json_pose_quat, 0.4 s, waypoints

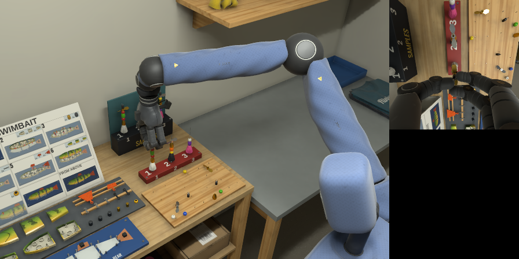R 790 108 1030, 0 0 -100, -100 3 0, 0, tips 0 -11 160, 15 12 162, -15 2 158. Base. Camera -211 671 1937, 65 -49 -59, -57 -82 5
{"arm": {"position": [0.790, 0.108, 1.030], "rotation": [0.001, 0.695, -0.719, 0.002], "gripper": 0.000, "thumb": [0.000, -0.011, 0.160], "index": [0.015, 0.012, 0.162], "middle": [-0.015, 0.002, 0.158]}, "base": [0.000, 0.000, 0.000]}

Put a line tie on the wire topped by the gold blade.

{"arm": {"position": [0.790, 0.109, 1.030], "rotation": [0.002, 0.695, -0.719, 0.002], "gripper": 0.013, "thumb": [0.000, -0.020, 0.159], "index": [0.015, 0.022, 0.161], "middle": [-0.015, 0.016, 0.158]}}
